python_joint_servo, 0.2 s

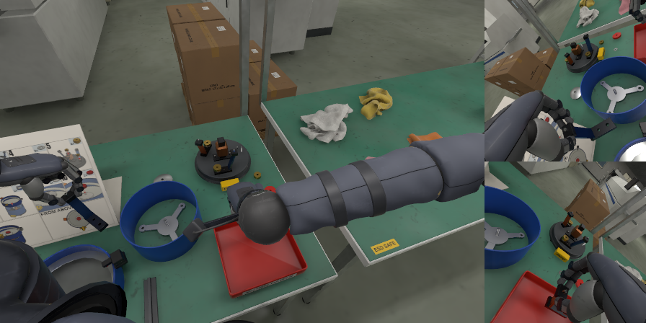R joints 95 2 -108 121 45 -74 95, 362 120 963, 4 -1 -100, 82 57 2, 16, tips 14 31 124, 24 62 125, 6 62 125, -10 43 56, -22 42 51. L joints 75 137 -88 131 107 -42 -23, 251 482 1024, 0 0 -100, -98 17 0, 16, tips 14 -30 124, 24 -61 125, 6 -61 125, -10 -43 56, -22 -42 51. Torso joints 729. Base. Head 20 48. Camera 124 28 1439, 63 23 -74, 34 -94 0
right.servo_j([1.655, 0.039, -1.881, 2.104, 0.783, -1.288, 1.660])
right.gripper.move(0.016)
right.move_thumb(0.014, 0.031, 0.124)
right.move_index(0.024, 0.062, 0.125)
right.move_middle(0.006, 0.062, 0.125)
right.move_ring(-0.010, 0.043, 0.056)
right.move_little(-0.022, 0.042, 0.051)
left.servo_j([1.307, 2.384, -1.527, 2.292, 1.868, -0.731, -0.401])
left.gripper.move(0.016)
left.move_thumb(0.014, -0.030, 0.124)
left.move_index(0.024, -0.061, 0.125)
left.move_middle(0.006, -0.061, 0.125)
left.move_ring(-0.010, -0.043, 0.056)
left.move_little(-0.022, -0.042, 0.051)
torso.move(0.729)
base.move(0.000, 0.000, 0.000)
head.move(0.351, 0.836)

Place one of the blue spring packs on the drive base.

right.servo_j([1.657, 0.042, -1.880, 2.105, 0.785, -1.287, 1.658])
right.gripper.move(0.001)
right.move_thumb(0.016, 0.057, 0.114)
right.move_index(0.022, 0.048, 0.120)
right.move_middle(0.006, 0.049, 0.120)
right.move_ring(-0.011, 0.043, 0.056)
right.move_little(-0.021, 0.041, 0.052)
left.servo_j([1.307, 2.385, -1.527, 2.292, 1.869, -0.732, -0.401])
left.gripper.move(0.001)
left.move_thumb(0.018, -0.056, 0.114)
left.move_index(0.022, -0.047, 0.120)
left.move_middle(0.005, -0.048, 0.119)
left.move_ring(-0.010, -0.043, 0.055)
left.move_little(-0.021, -0.041, 0.051)
base.move(0.000, 0.000, -0.001)
